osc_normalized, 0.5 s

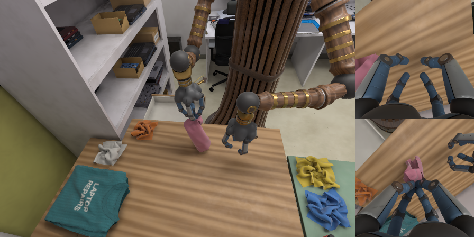R 608 99 1044, 1 21 -98, 73 66 15, 5, tips 0 -10 180, 14 0 180, 0 14 179, -10 -1 177. L 527 317 929, 0 0 -100, -82 57 0, 50, tips 0 35 179, 35 0 179, 0 -34 179, -35 0 179. Base. Camera 1010 542 1699, -38 -55 -74, -74 66 -11

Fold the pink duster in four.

[0.000, 0.000, 0.000, 0.000, 0.000, 0.000, 1.00, 0.000, 0.000, 0.000, 0.000, 0.000, 0.000, 0.000, 0.000, 0.000, 0.000, 0.000, 0.000, 0.000, 0.000, 0.000, 0.000, 0.000, 0.000, 0.49, 0.000, 0.000, 0.000, 0.000, 0.000, 0.000, 0.000, 0.000, 0.000, 0.000, 0.000, 0.000, 0.000, 0.000, 0.000]
